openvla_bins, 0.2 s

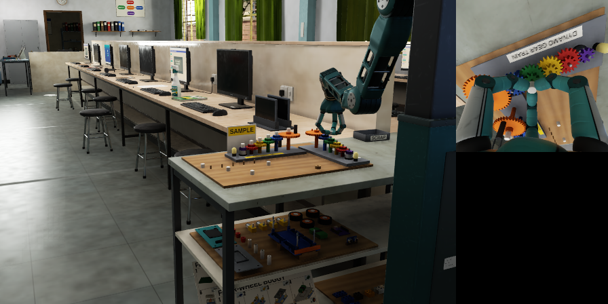R 414 -68 1849, 1 97 24, -42 22 -88, 10, tips 0 -13 135, 12 7 135, -11 6 135. Base. Camera 1241, 0 -97 -24

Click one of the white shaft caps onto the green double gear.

128 129 128 128 125 130 0 128 128 128 128 128 128 128 128 128 128 128 128
